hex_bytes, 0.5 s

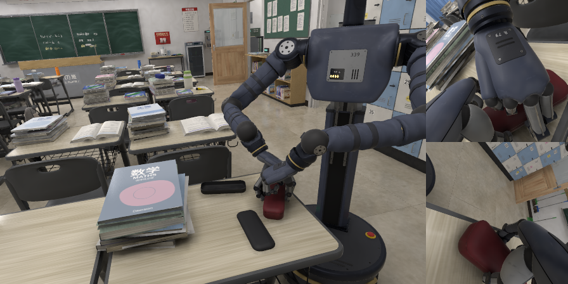R 178 487 732, -11 93 -36, 96 0 -29, 53, tips 15 12 125, 24 80 125, 6 80 125, -10 43 56, -22 42 51. L 163 474 684, 2 100 1, 96 -1 -28, 59, tips 15 -10 124, 24 -83 126, 6 -83 126, -10 -40 66, -21 -39 60. Camera 1267, -2 38 93, 100 7 0

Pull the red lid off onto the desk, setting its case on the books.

80080080080080080098F80080080080080080080080080080080080080080080080080080080080080091381A66D79C7F38BA7E58018A97CC8018017C580C7F37C1
